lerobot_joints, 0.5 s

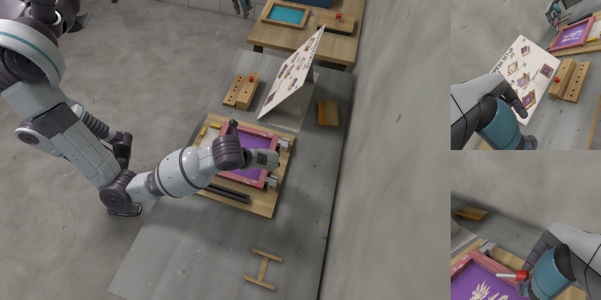R joints 54 24 3 98 39 -88 23, 800 -318 123, 2 42 -91, 99 -14 -5, 5, tips 21 40 152, 24 75 154, 9 56 79. L joints 97 73 -66 94 105 -59 -42, 746 433 243, 17 1 -99, -57 82 -9, 21, tips 22 -30 153, 22 -87 155, 9 -55 93. Torso joints 461. Base. Camera 672 -872 997, 0 57 -82, 100 0 0
{"right_j1.pos": 53.9, "right_j2.pos": 24.0, "right_j3.pos": 2.5, "right_j4.pos": 98.3, "right_j5.pos": 38.6, "right_j6.pos": -88.3, "right_j7.pos": 22.8, "right_grip.pos": 4, "right_thumb_x.pos": 21.1, "right_thumb_y.pos": 40.1, "right_thumb_z.pos": 152.4, "right_index_x.pos": 23.8, "right_index_y.pos": 75.2, "right_index_z.pos": 154.4, "right_middle_x.pos": 9.1, "right_middle_y.pos": 56.0, "right_middle_z.pos": 78.6, "left_j1.pos": 97.0, "left_j2.pos": 72.5, "left_j3.pos": -66.0, "left_j4.pos": 94.4, "left_j5.pos": 105.0, "left_j6.pos": -58.5, "left_j7.pos": -41.7, "left_grip.pos": 17, "left_thumb_x.pos": 21.8, "left_thumb_y.pos": -29.7, "left_thumb_z.pos": 153.2, "left_index_x.pos": 22.4, "left_index_y.pos": -86.9, "left_index_z.pos": 154.5, "left_middle_x.pos": 8.8, "left_middle_y.pos": -54.7, "left_middle_z.pos": 92.9, "t1.pos": 460.8, "forward.pos": 0.0, "left.pos": 0.0, "turn_left.pos": 0.0}

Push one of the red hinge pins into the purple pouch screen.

{"right_j1.pos": 55.0, "right_j2.pos": 25.7, "right_j3.pos": 13.7, "right_j4.pos": 86.0, "right_j5.pos": 46.8, "right_j6.pos": -88.9, "right_j7.pos": 26.8, "right_grip.pos": 0, "right_thumb_x.pos": 23.5, "right_thumb_y.pos": 59.6, "right_thumb_z.pos": 146.6, "right_index_x.pos": 26.8, "right_index_y.pos": 56.6, "right_index_z.pos": 148.3, "right_middle_x.pos": 9.1, "right_middle_y.pos": 56.1, "right_middle_z.pos": 78.5, "left_j1.pos": 97.0, "left_j2.pos": 72.5, "left_j3.pos": -66.0, "left_j4.pos": 94.4, "left_j5.pos": 105.0, "left_j6.pos": -58.6, "left_j7.pos": -41.7, "left_grip.pos": 17, "left_thumb_x.pos": 21.6, "left_thumb_y.pos": -29.2, "left_thumb_z.pos": 153.2, "left_index_x.pos": 21.9, "left_index_y.pos": -87.1, "left_index_z.pos": 154.5, "left_middle_x.pos": 8.8, "left_middle_y.pos": -54.8, "left_middle_z.pos": 93.1, "t1.pos": 460.8, "forward.pos": 0.0, "left.pos": -0.2, "turn_left.pos": 0.0}
